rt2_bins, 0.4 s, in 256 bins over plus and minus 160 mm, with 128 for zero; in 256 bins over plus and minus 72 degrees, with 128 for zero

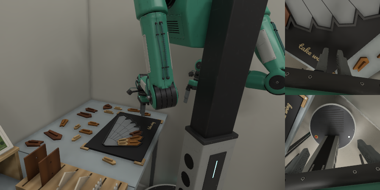R 176 -133 179, -2 16 -99, 12 -98 -16, 110. L 305 129 72, -1 0 -100, 99 -15 -1, 19. Base. Camera -623 543 561, 86 -38 -34, -38 -92 7

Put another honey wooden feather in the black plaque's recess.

0 128 128 128 128 128 128 0 185 89 126 128 128 105 211 128 128 128
